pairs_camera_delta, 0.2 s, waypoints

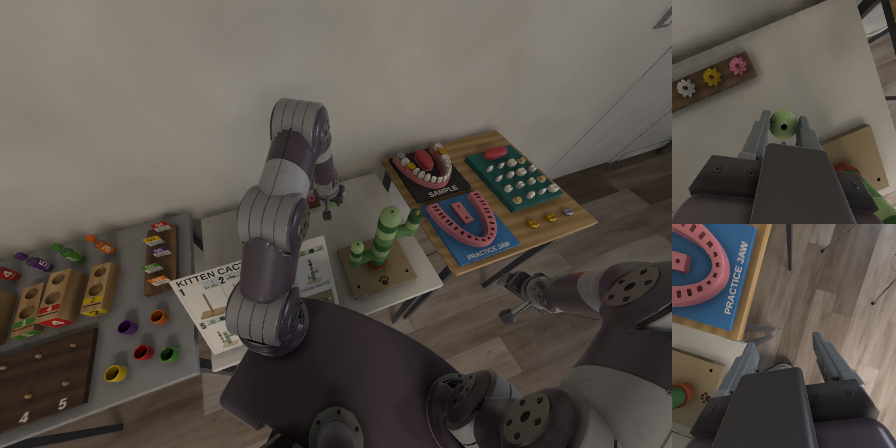R 492 184 680, 31 24 92, 71 58 -39, 78. L -13 -85 920, 9 20 98, 97 20 -12, 39. Base. Head 25 57. Camera 888, 0 -55 -84

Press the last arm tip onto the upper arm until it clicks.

R: position x=+0 y=+0 z=+0 rotation rx=+0.1 ry=+0.0 rz=+0.0 | L: position x=+47 y=-16 z=-32 rotation rx=+0.0 ry=+3.0 rz=+4.6 grip=-39 | base forward=+0 left=+0 turn_left=+0.0
